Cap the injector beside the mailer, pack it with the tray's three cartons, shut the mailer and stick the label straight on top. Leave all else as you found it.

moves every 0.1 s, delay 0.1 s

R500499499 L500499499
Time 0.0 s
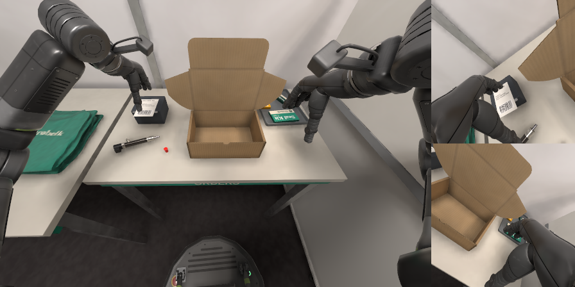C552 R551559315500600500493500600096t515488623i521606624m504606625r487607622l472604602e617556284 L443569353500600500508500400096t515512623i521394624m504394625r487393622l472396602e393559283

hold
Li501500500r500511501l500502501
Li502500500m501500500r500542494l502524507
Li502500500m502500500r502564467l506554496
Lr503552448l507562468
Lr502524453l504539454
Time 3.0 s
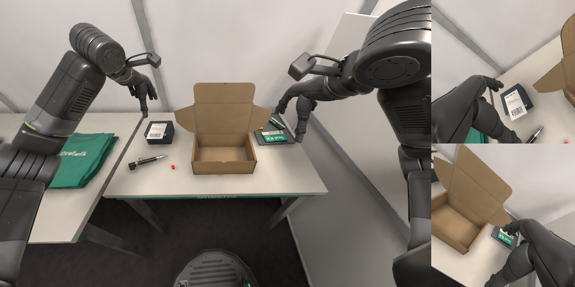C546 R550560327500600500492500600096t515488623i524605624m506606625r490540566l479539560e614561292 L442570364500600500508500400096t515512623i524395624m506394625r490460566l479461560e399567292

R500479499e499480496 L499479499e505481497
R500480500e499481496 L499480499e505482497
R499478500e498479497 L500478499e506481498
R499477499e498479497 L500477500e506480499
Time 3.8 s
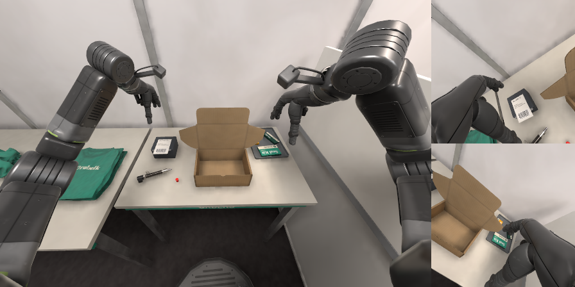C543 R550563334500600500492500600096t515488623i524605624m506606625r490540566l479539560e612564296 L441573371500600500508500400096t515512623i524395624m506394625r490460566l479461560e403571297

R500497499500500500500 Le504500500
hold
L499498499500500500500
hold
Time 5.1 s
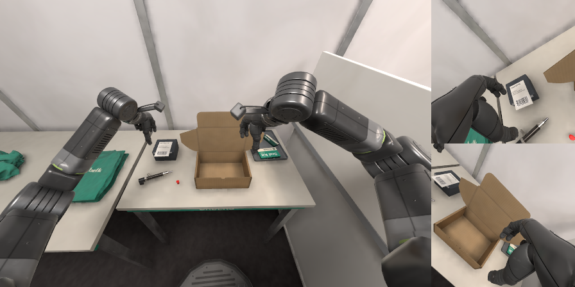C543 R526582339500600498477502597065t515506625i524584626m506588625r490540566l479539560e603565303 L432599366500600500519500402065t515494624i524416626m506413625r490460566l479461560e396587285

R450538507500487501500t500510500i500490500m500488500 L480552485500492500500t500489500i500505500m500511500
R450538507500488501500t500510500i500495500m500495500 L481551485501492500500t500497500i500504500m500505500
R450538507500488500500t500508500i500497500m500495500 L482548485501493500500t500498500m500504500
R449538506501488500500t500503500m500497500e464519509 L483545486500493500500t500501500m500501500
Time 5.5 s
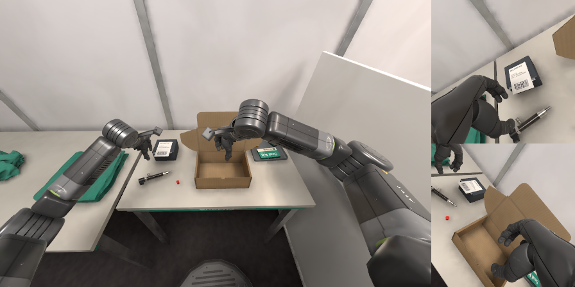C543 R506598342500600498460502592040t515518625i524572626m506574625r490540566l479539560e590574309 L424621360500600500530500405040t515481624i524426626m506426625r490460566l479461560e391597273

R449537506501489501500t500503499i500497499m500497499e462516508 L486536488500495500500t500489499i499506499m500506499r500500499l500500499
R450536506501489501500t501515496i499492498m500492497r500500498l500500498 L491526491500497500500t500499500i500501500m501501500r500499500
R450537506501489501500t500501500i500499500m500499500r500500499l501500500 L496512495t500492499i500504499m500504499
R450538505501489501500i500502501 L499504498t500503500i500497500m500498500r500500501
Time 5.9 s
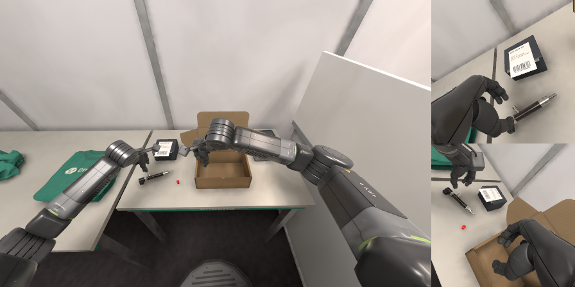C543 R485613345501600498446502584029t515525624i523568625m506570624r490540566l478539559e575581312 L419636356500600500537500407031t515476624i523431625m506430625r490460565l479461559e389602265

R451537505501489501500r500500501l500500501 Ll500500501
R452538505501488501500
R457539505502488501500
R463539504502489501500e466511494
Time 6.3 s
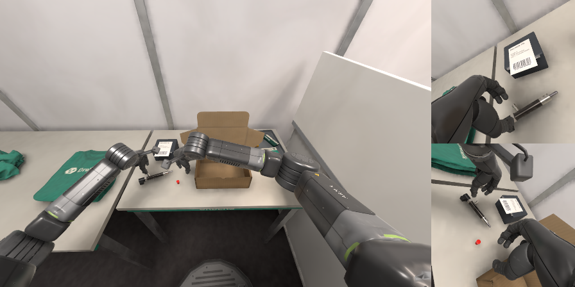C543 R465629347501600498433502574032t515524624i523570626m506570625r490540566l478539559e558587312 L418638355500600500537500407035t515478624i523428625m506428625r490460566l478461560e389602264

R477534502501492501500e477509494
R490526501
R499514500501498501500
hold
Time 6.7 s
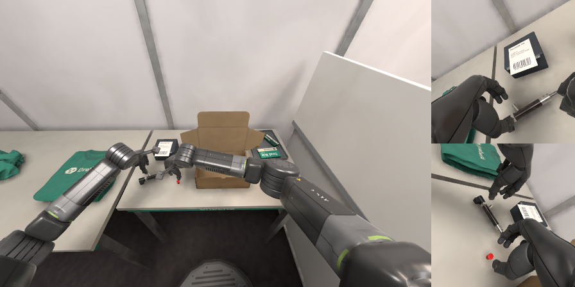C543 R454643348501600499425501566032t515523624i523570626m506570625r490540566l478539560e548591310 L418638355500600500537500407036t515479624i523428625m506428625r490460566l478461560e389602264

R502500500
hold
hold
hold
L501498499
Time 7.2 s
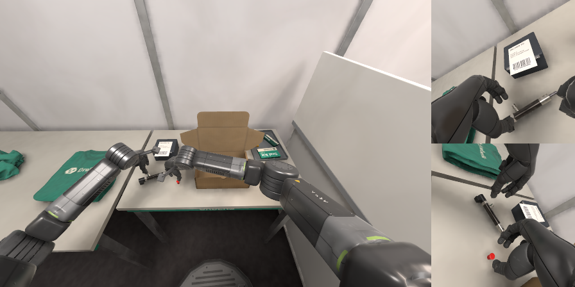C543 R454645349500600500424500565032t515523624i523570626m506570625r490540566l478539560e548592309 L418638355500600500537500407036t515479624i523428625m506428625r490460566l478461560e389602264

R502497499 L502497499
hold
hold
L501498499
